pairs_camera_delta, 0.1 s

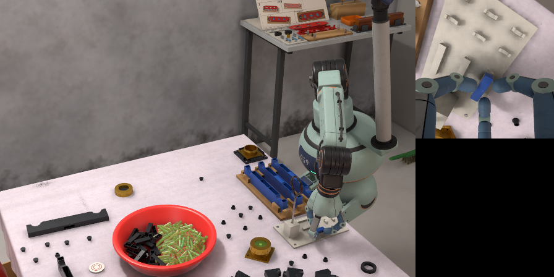R 313 265 1707, -7 83 56, 45 52 -72, 24, tips 0 -20 133, 17 10 133, -18 10 133. Base. Camera 1068, 1 -88 -48

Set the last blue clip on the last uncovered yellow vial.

position x=+0 y=+0 z=+0 grip=-9 thumb thumb_x=+0 thumb_y=+5 thumb_z=+0 index index_x=-4 index_y=-3 index_z=+0 middle middle_x=+4 middle_y=-2 middle_z=+0 | base forward=+0 left=+0 turn_left=+0.0
